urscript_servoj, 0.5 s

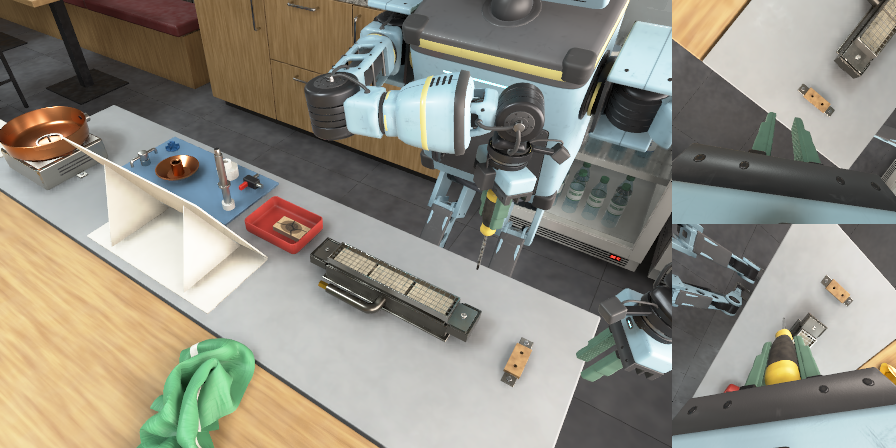R joints 112 -6 -81 101 91 -99 148, 315 111 233, -1 -1 -100, 65 76 -1, 29. L joints 86 75 -68 112 -86 70 -30, 460 343 151, 16 -34 -93, -90 -44 1, 24. Torso joints 440. Base. Camera 1005 264 802, -60 -44 -67, -58 82 -1
servoj([1.9463, -0.1114, -1.4158, 1.7713, 1.5887, -1.7322, 2.5896]) # right
rq_move(188) # right
servoj([1.5066, 1.3097, -1.1918, 1.9476, -1.5053, 1.2194, -0.5302]) # left
rq_move(200) # left
set_torso([0.440])
set_base([0.000, 0.000, 0.0000])

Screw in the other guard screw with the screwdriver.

servoj([1.9414, -0.1118, -1.4133, 1.7139, 1.5783, -1.7353, 1.6570]) # right
rq_move(254) # right
servoj([1.5038, 1.3092, -1.1938, 1.9466, -1.5068, 1.2169, -0.5309]) # left
set_torso([0.441])
